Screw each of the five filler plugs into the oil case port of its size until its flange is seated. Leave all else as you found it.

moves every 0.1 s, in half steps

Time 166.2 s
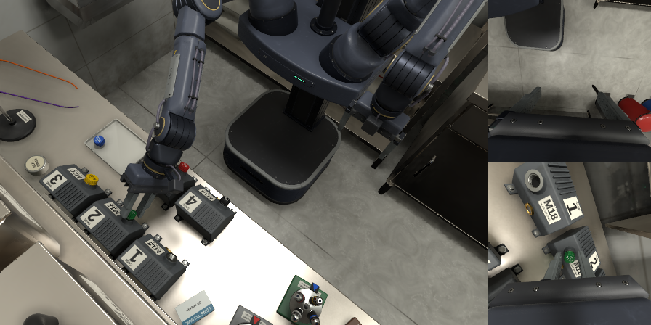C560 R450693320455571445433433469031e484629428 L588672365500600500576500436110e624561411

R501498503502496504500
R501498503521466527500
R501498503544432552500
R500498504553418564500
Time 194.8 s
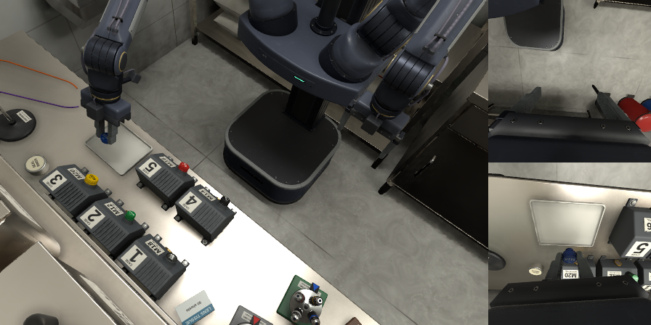C560 R430688369483594471588502452027e457617461 L588672365500600500576500436110e624561411

R609462425504448498500e533504445
R612468425502444497500e536512443
R616474422499444497500e541518436
R615482424498446496500e546524434
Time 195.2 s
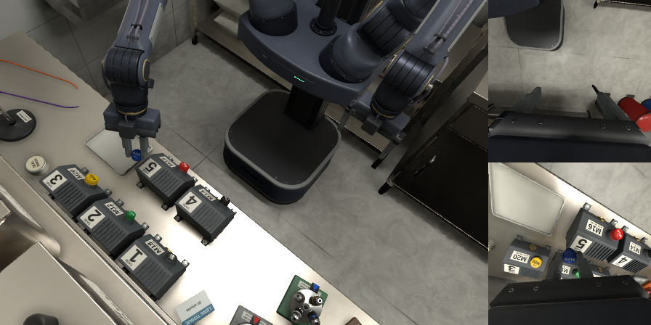C560 R453681352496595469600501490027e464619448 L588672365500600500576500436110e624561412

R613490423495448497500e554528429
R612496425494452499500e561530429
R600502434496462500500
R582508444496472500500
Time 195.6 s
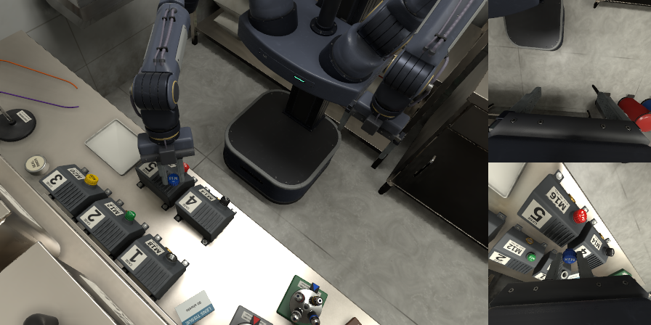C560 R477681336509594467597499525027e477625434 L588672365500600500576500436110e624561412

R559516459496482500500
R539518474497490501500
R521512489
hold
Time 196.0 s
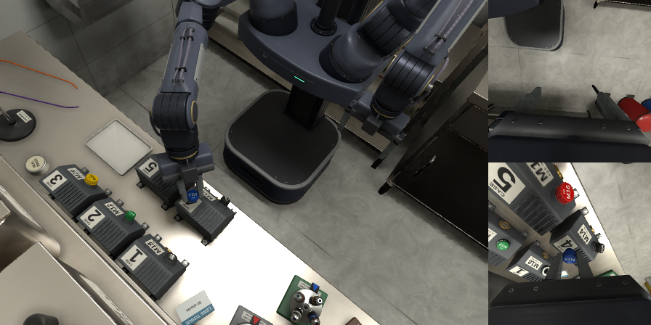C560 R486684329512594467594500534027e485629427 L588672365500600500576500436110e624561412

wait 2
R501498503
hold
R501502503
R500512504497500501500
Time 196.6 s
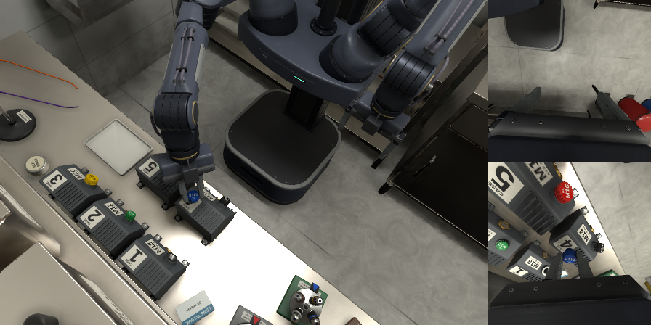C560 R486684329512594467594500534027e485629427 L588672365500600500576500436110e624561411

R500516504
R500514504
R501510503
R501508503
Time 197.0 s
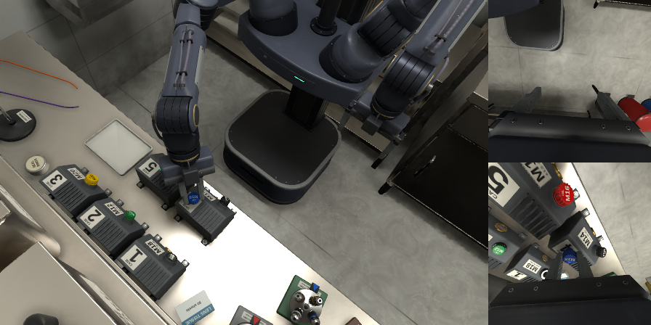C560 R486688330512593466594501534027e483630428 L588672365500600500576500436110e624561411

R501504503
hold
hold
R499500502500500500523
hold
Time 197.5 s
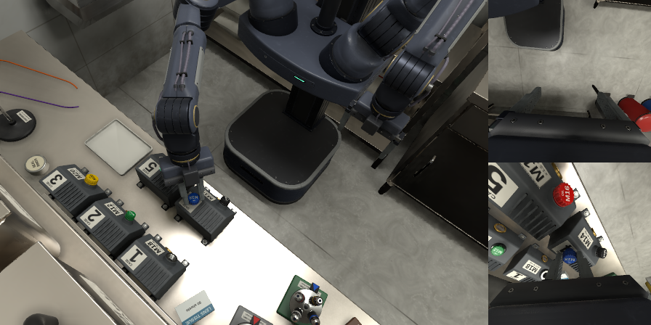C560 R486688330512593466594500534027e483630428 L588672365500600500576500436110e624561411

hold
hold
hold
hold
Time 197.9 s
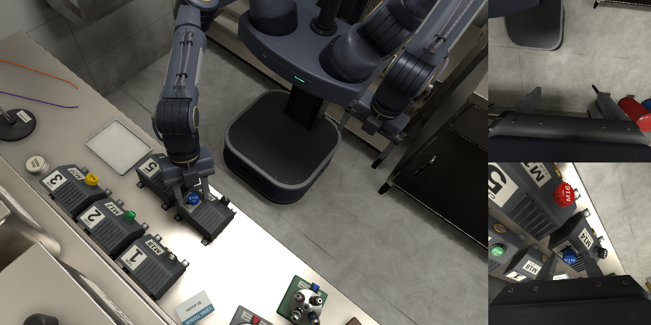C560 R486689329512593466594500534050e484630428 L588672365500600500576500436110e624561411

R499484509 L485498498500496500460
R497462517 L461498488500492500460
R491438532 L432498478500484500460
R486416547e458448543 L409496469500474500460
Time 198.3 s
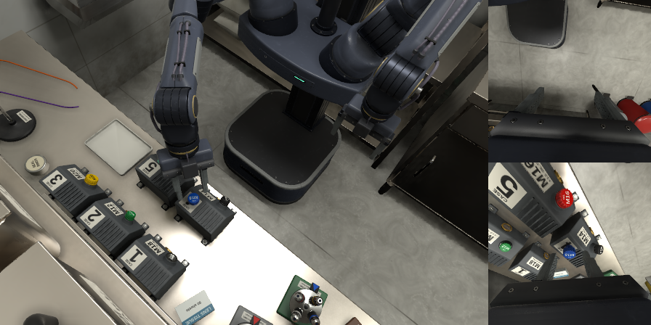C560 R485682333512593466594501534050e480625431 L580672362500600500580500441092e620562407

R480414572e441442565 L393496464499466502460
R477432598 L390496465499462502462
R474458617 L386496465500456500500
R475488629 L383496463498452499500
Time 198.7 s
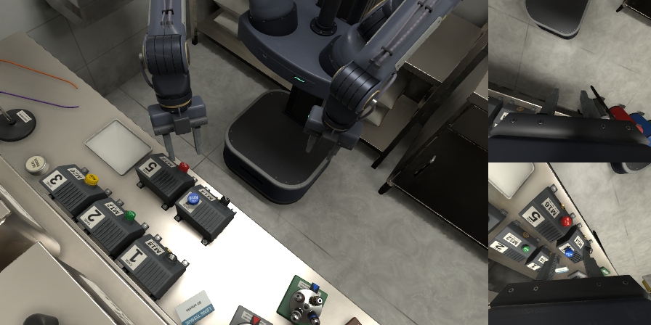C560 R481667351511593465594501533050e466612450 L557671354500600501594500465040e603565396

R476512623e440476609 L384496461497450501500
R480520604 L388496461499450502500
R486518582 L389500460499448502500
R490510564 L388502461499448502500
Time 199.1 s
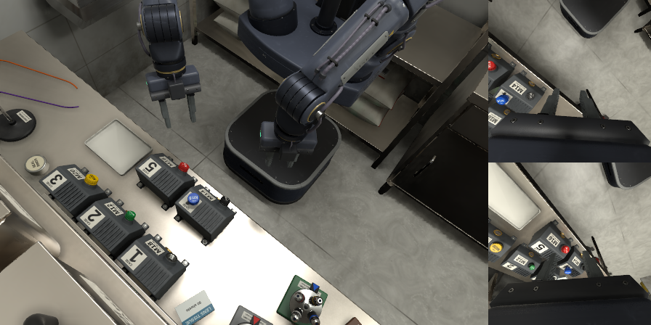C560 R476671374511593465594501533050e456607471 L532671346501600500600499503040e583572389

R493504543 L386502460499450502500
L386502460499452502500
R501500505 L390506462499456502500
L391510461499460502500
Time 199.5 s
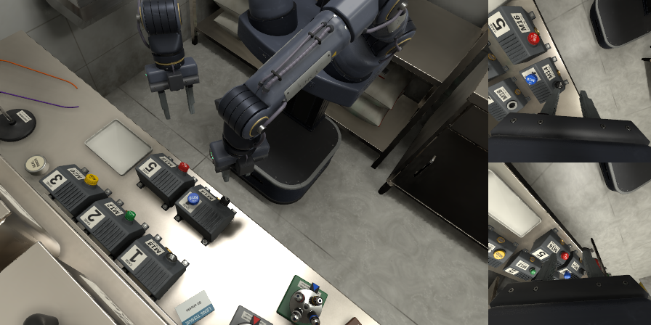C560 R475671379512593465594501534050e455605476 L507672337500600501593499538040e563586385

L405516464499468502500
L418520470499474502500
L439524478499482502500
L462528486499490502500
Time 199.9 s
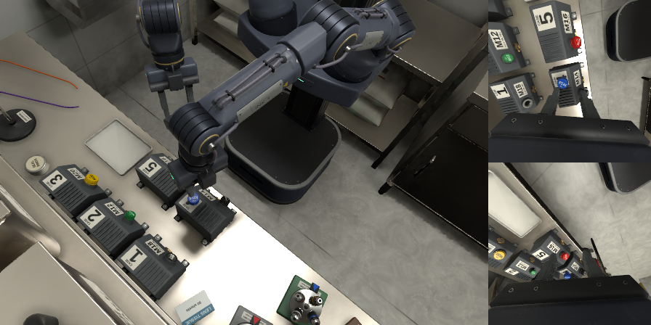C560 R475671379512593466594501534050e455605476 L489676331500600501583499555040e548607382

L481524493499494502500
hold
hold
hold
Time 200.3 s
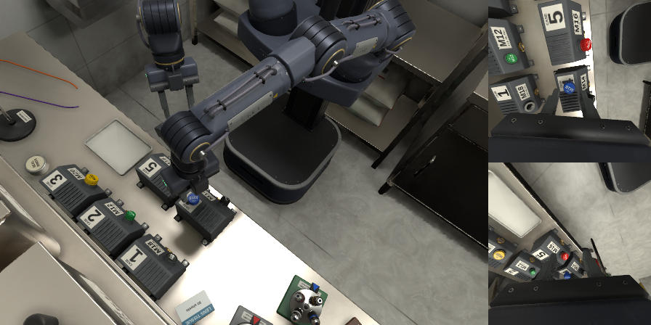C560 R475671379512593466594501534050e455605476 L486680330500600500582500558040e546613381

hold
hold
R501500498 L504498500
hold
hold
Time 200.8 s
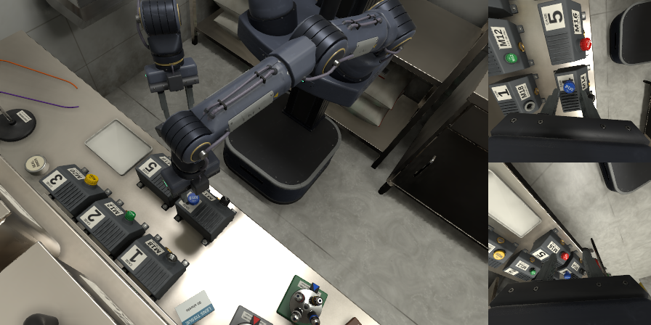C560 R475672379512593466594500534050e455605476 L486680330500600500582500557040e546613381

R502498501
hold
L503502502
L502514501
L500528500498500499500
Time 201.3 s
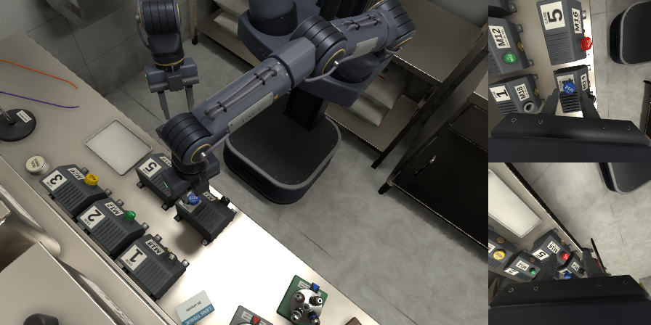C560 R475671379512593466594501534050e455605476 L486682330500600500582500557040e546613381

L500534500
L502528501
L503522502
L503516502
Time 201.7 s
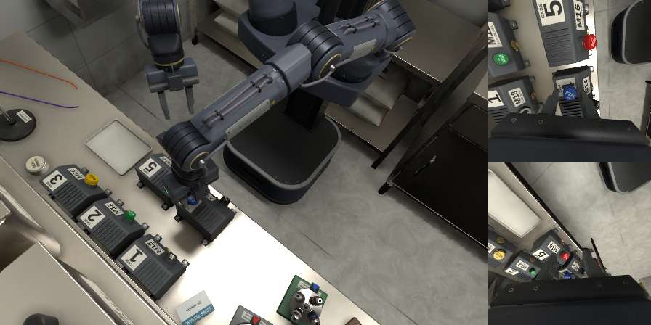C560 R475671379512593466594501534050e455605476 L486688330500600500582500557040e545616380

L503508502
hold
hold
L502498501500500500461
hold
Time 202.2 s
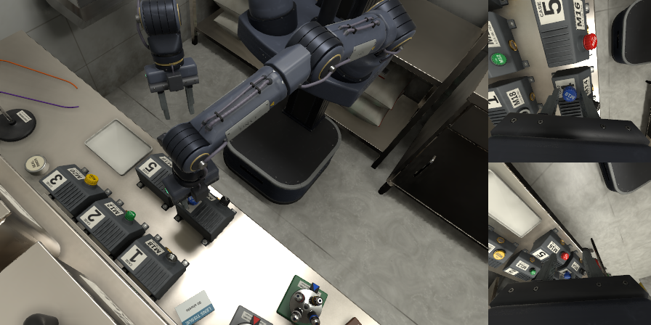C560 R475671379512593466594501534050e455605476 L486689330500600500582500557040e545616380

hold
hold
hold
hold
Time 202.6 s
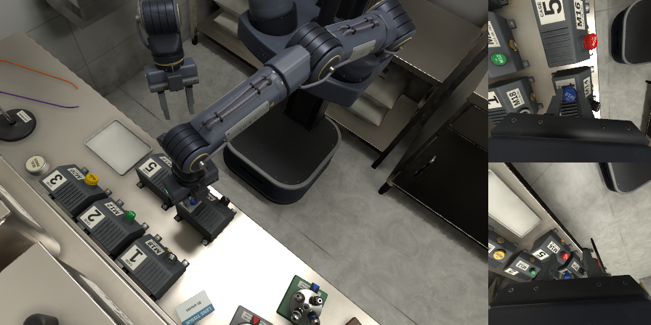C560 R475671379512593466594501534050e455605476 L486689330500600500582500557027e545617380

hold
hold
L502476492493496508500
L501456479485488514500
L499458462472478528500
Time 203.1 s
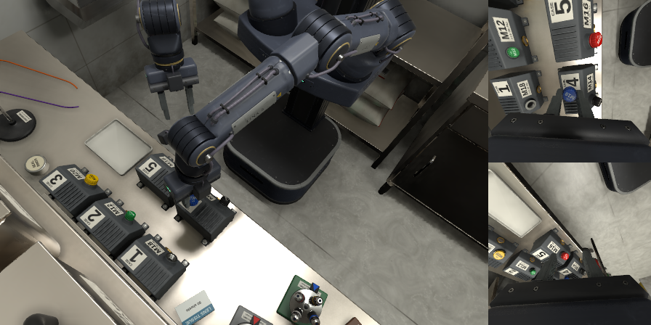C560 R475671379512593466594501534050e455605476 L486683326493599492578510562027e547610381

L497476447462468540500
L497484435458460552500
L494494429457458561500
L491504429461458565500
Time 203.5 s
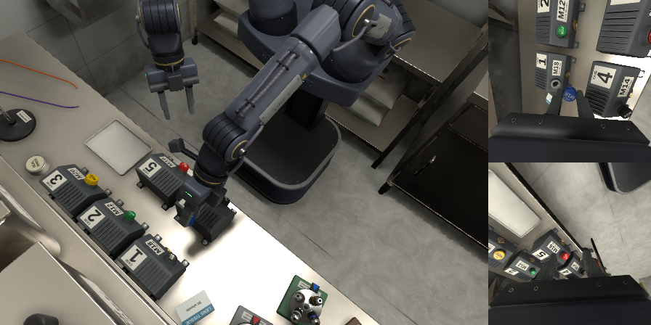C560 R475671379512593466594501534050e455606476 L484681312464583458545555570027e553595386

L491512441474468552500
L492518455488480532500
L495516474495488516500
L498506492
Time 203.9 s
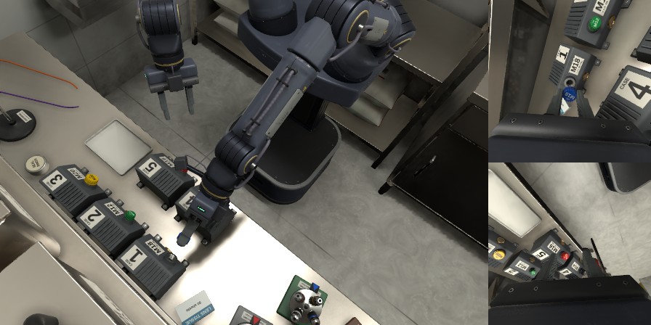C560 R475672379512593466594500534050e455606476 L482685304455571446522568570027e552598385

hold
L502498501
hold
L493510491
L485524482
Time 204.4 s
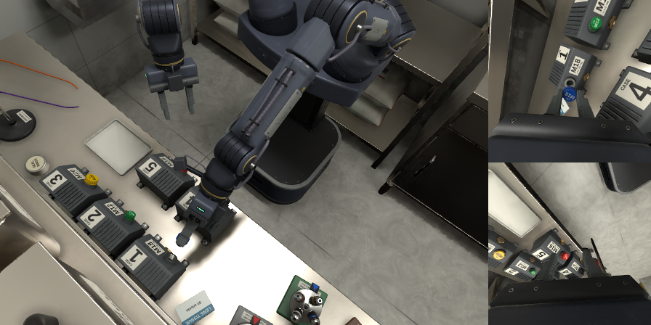C560 R475671379512593466594501534050e455605476 L481685304455571445522568570027e551599385

L483528478
L485524482
L489516487500500500500
L493510491
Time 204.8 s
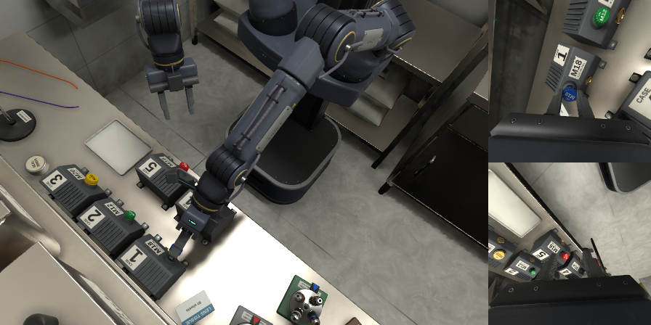C560 R475671379512593466594501534050e455605476 L478691299455571446523568570027e548607381

L497506493
L499508495498502499500
L498504496482528480500
L498502496462560454500
